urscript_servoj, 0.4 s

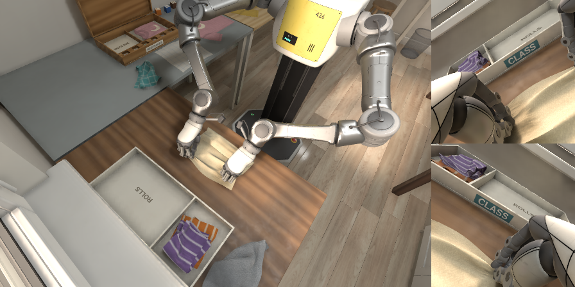R joints 82 38 -106 89 38 -46 104, 764 -68 16, 5 10 -99, 100 -1 5, 0, tips 18 48 132, 26 59 136, 7 58 135, -11 53 131. L joints 65 43 -84 96 29 -58 90, 739 100 15, 9 -9 -99, -100 0 -9, 0, tips 19 -52 130, 26 -59 136, 6 -56 133, -11 -55 131. Torso joints 678. Base. Camera 1082 261 774, -46 -31 -83, -63 77 6
servoj([1.4365, 0.6610, -1.8488, 1.5465, 0.6583, -0.7955, 1.8118]) # right
rq_move(255) # right
set_thumb([0.018, 0.048, 0.132]) # right
set_index([0.026, 0.059, 0.136]) # right
set_middle([0.007, 0.058, 0.135]) # right
set_ring([-0.011, 0.053, 0.131]) # right
servoj([1.1399, 0.7419, -1.4600, 1.6701, 0.5026, -1.0124, 1.5649]) # left
rq_move(255) # left
set_thumb([0.019, -0.052, 0.130]) # left
set_index([0.026, -0.059, 0.136]) # left
set_middle([0.006, -0.056, 0.133]) # left
set_ring([-0.011, -0.055, 0.131]) # left
set_torso([0.678])
set_base([0.000, 0.000, 0.0000])

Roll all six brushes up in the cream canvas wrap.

servoj([1.4364, 0.6604, -1.8489, 1.5454, 0.6589, -0.7952, 1.8115]) # right
set_thumb([0.020, 0.067, 0.123]) # right
set_index([0.022, 0.044, 0.130]) # right
set_middle([0.006, 0.052, 0.132]) # right
servoj([1.1441, 0.7338, -1.4585, 1.6486, 0.5119, -1.0024, 1.5542]) # left
set_thumb([0.020, -0.066, 0.124]) # left
set_index([0.022, -0.045, 0.129]) # left
set_middle([0.006, -0.054, 0.132]) # left
set_ring([-0.011, -0.054, 0.131]) # left
